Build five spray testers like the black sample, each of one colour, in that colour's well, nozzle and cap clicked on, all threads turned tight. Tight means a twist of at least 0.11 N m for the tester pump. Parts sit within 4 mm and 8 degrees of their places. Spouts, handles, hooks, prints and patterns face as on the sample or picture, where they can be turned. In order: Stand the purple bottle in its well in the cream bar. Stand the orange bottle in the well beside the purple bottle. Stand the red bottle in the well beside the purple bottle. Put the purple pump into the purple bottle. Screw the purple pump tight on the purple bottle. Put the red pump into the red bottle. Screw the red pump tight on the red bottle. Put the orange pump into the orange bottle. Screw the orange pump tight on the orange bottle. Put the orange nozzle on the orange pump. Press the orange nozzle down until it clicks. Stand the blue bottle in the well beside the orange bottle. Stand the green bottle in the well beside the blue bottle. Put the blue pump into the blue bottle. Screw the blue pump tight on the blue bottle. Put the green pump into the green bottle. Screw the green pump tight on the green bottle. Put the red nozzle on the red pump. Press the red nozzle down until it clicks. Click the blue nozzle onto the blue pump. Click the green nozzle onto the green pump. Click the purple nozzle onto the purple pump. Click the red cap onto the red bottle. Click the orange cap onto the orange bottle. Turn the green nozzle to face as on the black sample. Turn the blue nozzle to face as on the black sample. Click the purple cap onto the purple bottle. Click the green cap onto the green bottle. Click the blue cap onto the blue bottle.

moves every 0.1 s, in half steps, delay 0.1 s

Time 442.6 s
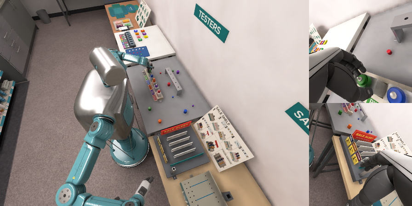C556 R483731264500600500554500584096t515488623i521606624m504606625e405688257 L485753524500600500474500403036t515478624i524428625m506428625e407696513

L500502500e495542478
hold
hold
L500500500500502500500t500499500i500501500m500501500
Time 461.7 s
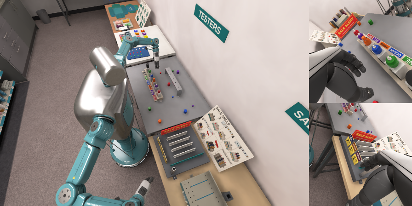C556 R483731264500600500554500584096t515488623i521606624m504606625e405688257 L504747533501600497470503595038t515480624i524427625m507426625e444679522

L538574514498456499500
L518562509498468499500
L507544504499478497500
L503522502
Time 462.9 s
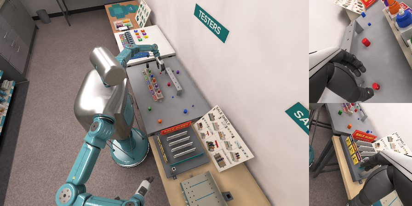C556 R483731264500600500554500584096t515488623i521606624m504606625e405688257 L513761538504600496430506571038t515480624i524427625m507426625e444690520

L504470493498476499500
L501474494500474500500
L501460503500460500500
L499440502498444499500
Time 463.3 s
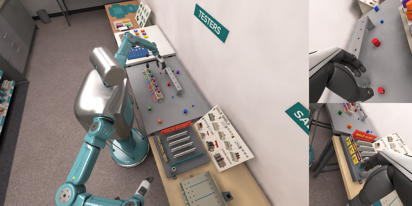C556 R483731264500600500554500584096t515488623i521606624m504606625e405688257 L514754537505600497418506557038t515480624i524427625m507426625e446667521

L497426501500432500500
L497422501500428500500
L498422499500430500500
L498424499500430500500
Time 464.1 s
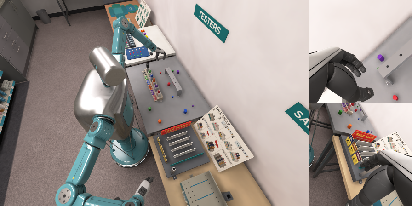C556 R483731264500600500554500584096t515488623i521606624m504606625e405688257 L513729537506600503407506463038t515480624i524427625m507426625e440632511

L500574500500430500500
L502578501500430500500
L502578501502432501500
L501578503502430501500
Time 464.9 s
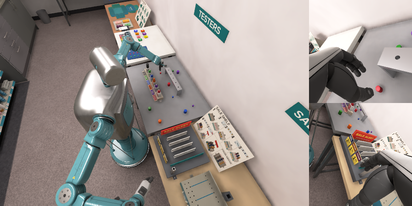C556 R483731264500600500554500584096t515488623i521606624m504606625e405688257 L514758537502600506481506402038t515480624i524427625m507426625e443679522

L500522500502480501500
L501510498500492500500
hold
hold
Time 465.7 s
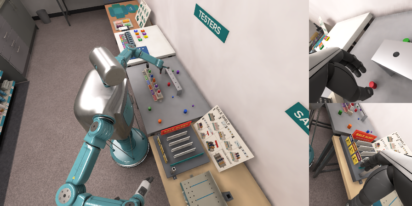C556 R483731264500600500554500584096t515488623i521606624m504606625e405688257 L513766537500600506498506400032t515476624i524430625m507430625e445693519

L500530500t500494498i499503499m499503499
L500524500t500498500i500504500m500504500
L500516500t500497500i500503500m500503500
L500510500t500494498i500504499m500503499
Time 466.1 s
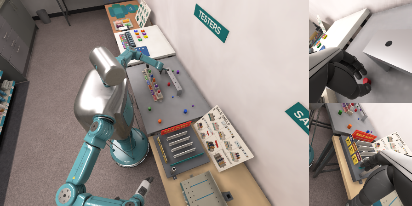C556 R483731264500600500554500584096t515488623i521606624m504606625e405688257 L513772537500600506498506400017t515468624i524436625m506436625e446697518

Lt500498500i500502500m500502500
Lt500497500i500502500m500502500
L500500500t501494498i499504499m500504499
Lt500494498
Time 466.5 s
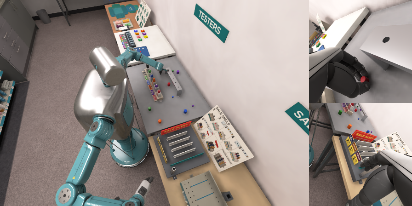C556 R483731264500600500554500584096t515488623i521606624m504606625e405688257 L513774537500600506498506400011t515466624i524440625m506439625e446698517

Lt500496499
Lt500496499i500503499m500503499
Lt501494498i500504499
Lt501494498
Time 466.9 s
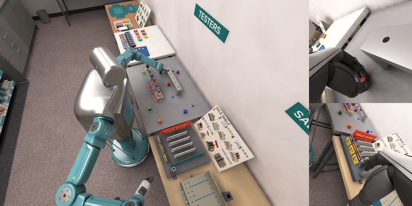C556 R483731264500600500554500584096t515488623i521606624m504606625e405688257 L513774537500600506498506400009t515464623i523441625m506441624e446698517

Lt500495499i499502500m500502500
Lt500497500
hold
Li500502499m500501499
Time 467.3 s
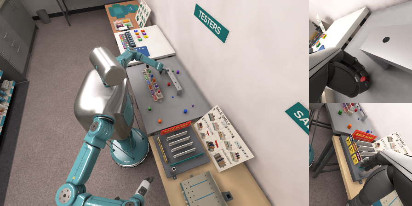C556 R483731264500600500554500584096t515488623i521606624m504606625e405688257 L513774537500600506498506400008t515464624i523441625m507441625e446698517

Lt500497499
hold
Lt500496499i500503500m500502500
L500498500500502500500
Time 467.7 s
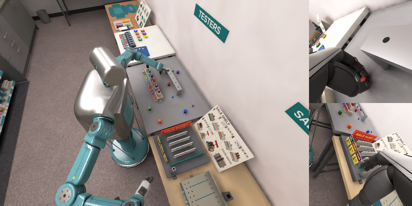C556 R483731264500600500554500584096t515488623i521606624m504606625e405688257 L513774537500600506498506400009t515464624i524441625m507441624e446698517

L500486500500514500500
L499470502500526500500t501496499m499503499
L499452502500540500500
L500440500500552500500
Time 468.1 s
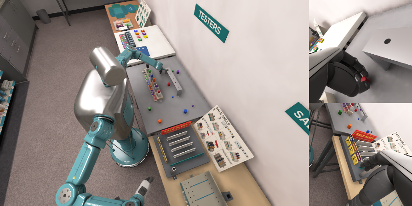C556 R483731264500600500554500584096t515488623i521606624m504606625e405688257 L513772537500600506491506401008t515464624i524442625m507441625e444693519

L501430498500562500500
L499424497500566500500t501494498i499503499m500503499
L499420497498568499500t501493498i499504499
L499420497497568501500
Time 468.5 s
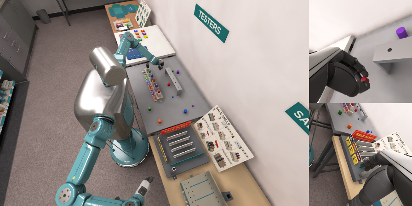C556 R483731264500600500554500584096t515488623i521606624m504606625e405688257 L513756537504600506447507415008t515464624i524442625m506442625e444662521

L499422497499568502500
L499422497500568500500
L500422496498568499500
L499422494497568501500
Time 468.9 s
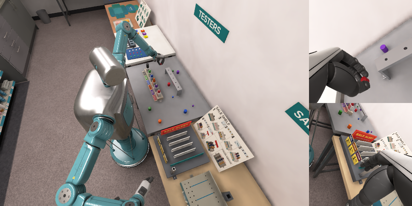C556 R483731264500600500554500584096t515488623i521606624m504606625e405688257 L513740536506600504413507451007t516464624i524442626m506442625e441640515

L500422493499568502500
L501422491500568500500
L500424488498568499500e490488494
L497424486497568501500
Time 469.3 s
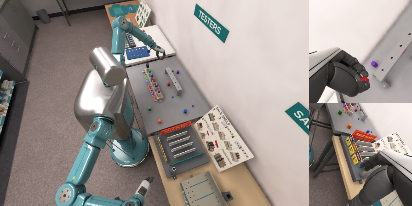C556 R483731264500600500554500584096t515488623i521606624m504606625e405688257 L513723535507600501400507499007t516464624i524442626m506442625e438631510

L497426482499568502500
L498430473499568502500
L498444458499568502500
L496460443497568501500
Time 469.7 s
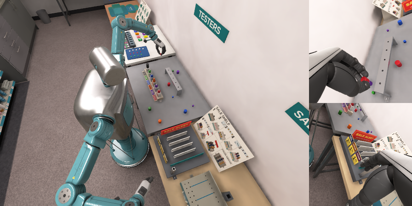C556 R483731264500600500554500584096t515488623i521606624m504606625e405688257 L513707531506600498412506548007t516464624i524442626m506442625e438630510

L494480430498568499500
L496494424500568500500
L495500421499568502500
L495500421499568502500
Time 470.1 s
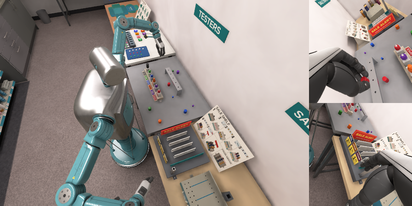C556 R483731264500600500554500584096t515488623i521606624m504606625e405688257 L512701517504600496446506584007t516464624i524442626m506442625e441631510

L495500421500568500500
L495500421498568499500
L494500423497568501500
L496502424499568502500t500494498
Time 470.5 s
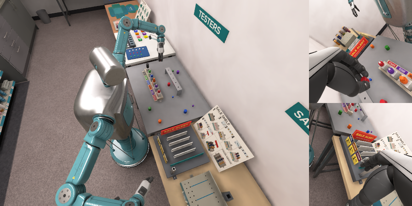C556 R483731264500600500554500584096t515488623i521606624m504606625e405688257 L510701500501600494494506600007t516464624i524442626m506442625e449632510

L497500422500568500500
L495500421500566500500
L493500420500566500500
L495500421500568500500
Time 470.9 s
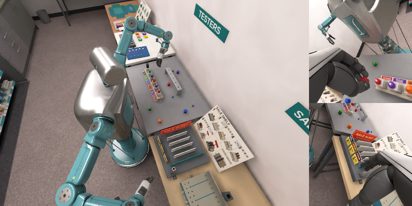C556 R483731264500600500554500584096t515488623i521606624m504606625e405688257 L509701483498600495543506590007t515464624i524442626m506442625e459631505

L494504423497568501500e555496466
L495514426499566502500e555512473
L495534440500566500500e557532484
L497554456498568499500e560540483
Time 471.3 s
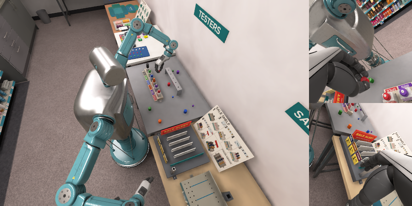C556 R483731264500600500554500584096t515488623i521606624m504606625e405688257 L508703467495600497582506558007t515464624i524442626m506442625e471630498

L499568468498568499500e558546482
L499574478500566500500e557540472
L501576484500566500500e553530465
L500576488498568499500e547536470
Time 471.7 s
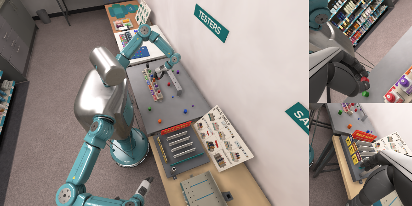C556 R483731264500600500554500584096t515488623i521606624m504606625e405688257 L507716459494600499599506511007t515464624i524442626m506442625e484639493

L500576493498568499500e542542474
L500576496500566500500e538534470
L499570497501560498500e535526463
L499560497501552498500e526524474
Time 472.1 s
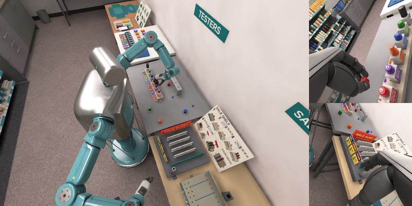C556 R483731264500600500554500584096t515488623i521606624m504606625e405688257 L508733458494600502592506462007t515464624i524442626m506442625e494647486

L498544499498538499500e517522485
L500530500498526499500e511524493
L500516500500514500500e504514500
Le501506503
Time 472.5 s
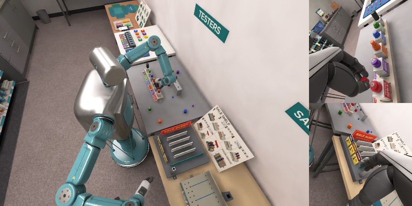C556 R483731264500600500554500584096t515488623i521606624m504606625e405688257 L507743457495600503576506436007t515464624i524442626m506442625e498652482

L500500500
hold
hold
L502504501501500498500
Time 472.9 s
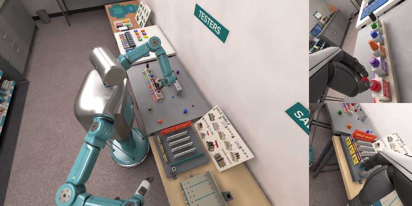C556 R483731264500600500554500584096t515488623i521606624m504606625e405688257 L507744457495600503575506434007t515464624i524442626m506442625e498653482

L502508501
L502508501
L500508500e503508499
L500506500e503510499
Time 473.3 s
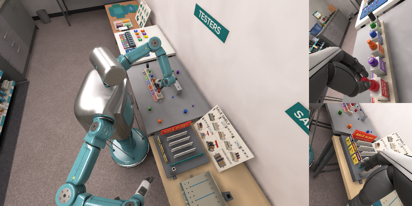C556 R483731264500600500554500584096t515488623i521606624m504606625e405688257 L508745458496600504575506434007t515464624i524442626m506442625e499653482

L500504500e501508503
hold
hold
hold
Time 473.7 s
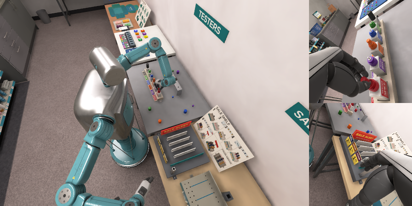C556 R483731264500600500554500584096t515488623i521606624m504606625e405688257 L508746458496600504575506434007t515464624i524442626m506442625e499655482

L500500500502512501500t500496499
L501500498502524501500t500497500e504506498
L501500498500528500500i499503499
L498500499498526499500t500497499i499502499m500502499e500502500
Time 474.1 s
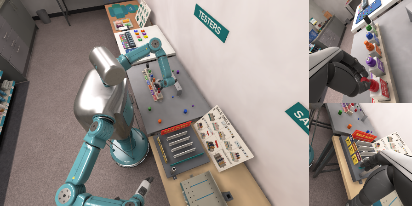C556 R483731264500600500554500584096t515488623i521606624m504606625e405687257 L508746457496600505567507426008t515465624i524443625m506442625e499655482

L498500499500518500500
Lm501501500
hold
Lt501497500
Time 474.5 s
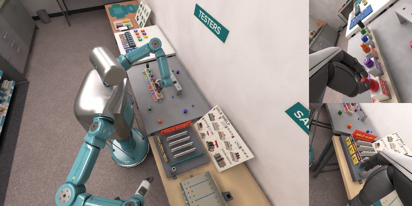C556 R483731264500600500554500584096t515488623i521606624m504606625e405687257 L508746457497600505559506420008t515465624i523442625m506442625e499655481

Li500501500
hold
Lt500498499m500501499
Lt500499500i500501500m500501500
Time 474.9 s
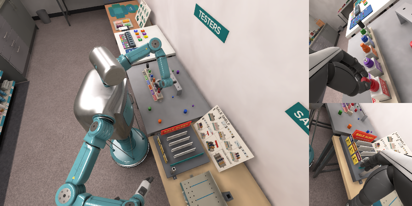C556 R483731264500600500554500584096t515488623i521606624m504606625e405687257 L508745457497600505559506420009t515466625i524442626m507442625e499655481

Lt500501500i500500499m500499500
Lt500502500i500499500m500498500
Lt500502500i500498500m500497500
Lt500503500i500497500m500497500
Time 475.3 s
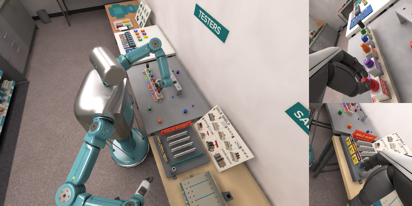C556 R483731264500600500554500584096t515488623i521606624m504606625e405687257 L508745457497600505559506420011t515467625i524441625m507441625e499655481

Lt500504500i500494500m500494500
Lm500496500
hold
hold
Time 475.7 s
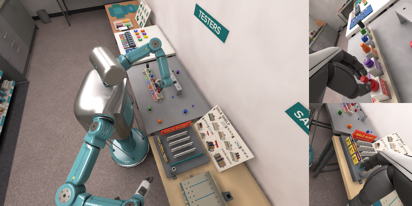C556 R483731264500600500554500584096t515488623i521606624m504606625e405687257 L508746457497600505559506420021t515471625i524436625m507435625e499655481

hold
hold
hold
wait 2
L501498498
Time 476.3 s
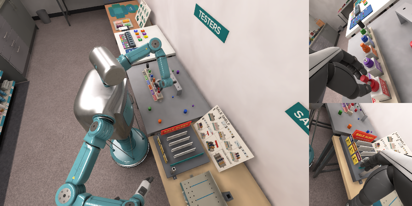C556 R483731264500600500554500584096t515488623i521606624m504606625e405687257 L508746457497600505559506420021t515471625i524435625m507435625e499655481

L504498498e500506504
L505500496e501506503
L502502497e502508501
L502500497
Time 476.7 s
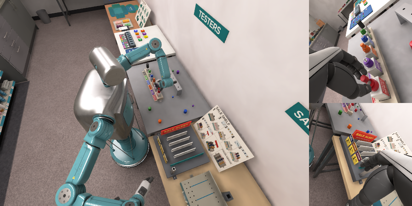C556 R483731264500600500554500584096t515488623i521606624m504606625e405688257 L508745457496600505559506420021t515471625i524435625m507435625e499656482

L501502498m499500500
hold
hold
L500500500
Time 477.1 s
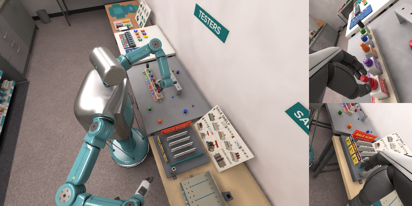C556 R483731264500600500554500584096t515488623i521606624m504606625e405688257 L508746456497600505559506420021t515471625i524435625m506435625e500657481

hold
hold
L501500498
hold
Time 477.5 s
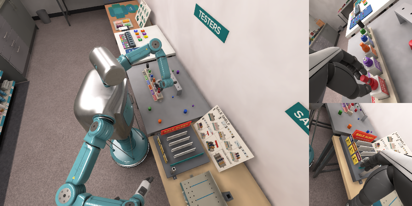C556 R483731264500600500554500584096t515488623i521606624m504606625e405688257 L508746456497600505559506420021t515471625i524435625m506435625e500657481

hold
hold
L500502500
hold
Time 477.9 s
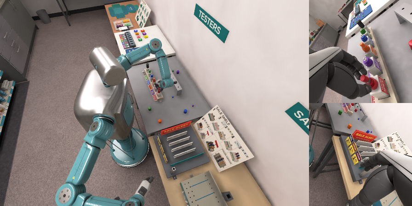C556 R483731264500600500554500584096t515488623i521606624m504606625e405688257 L509746456497600505559506420021t515471625i524435625m506435625e500657481

hold
hold
hold
hold
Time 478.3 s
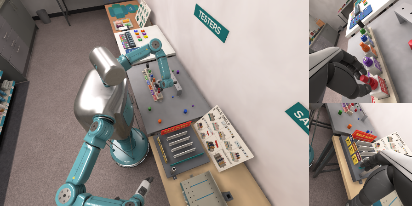C556 R483731264500600500554500584096t515488623i521606624m504606625e405688257 L509746456497600505559506420021t515471625i524435625m506435625e500657481

hold
hold
Lt500498500
hold
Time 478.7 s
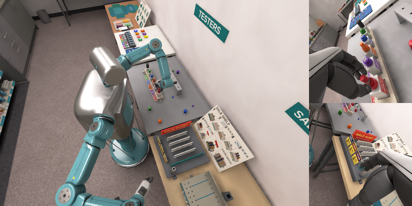C556 R483731264500600500554500584096t515488623i521606624m504606625e405688257 L509746456497600505559506420021t515471625i524435625m506435625e500657481

hold
Lt500498500
Lt500498500
Lt500498500
